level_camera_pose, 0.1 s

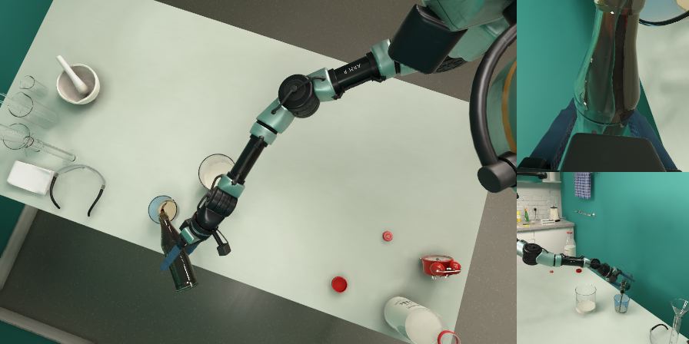R -220 958 -83, -56 55 -61, 51 82 27, 59. Camera 1043, 0 99 16, 100 0 0
R445739229444555439551582527059

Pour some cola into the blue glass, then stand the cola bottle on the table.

R445739229444555438551582526049
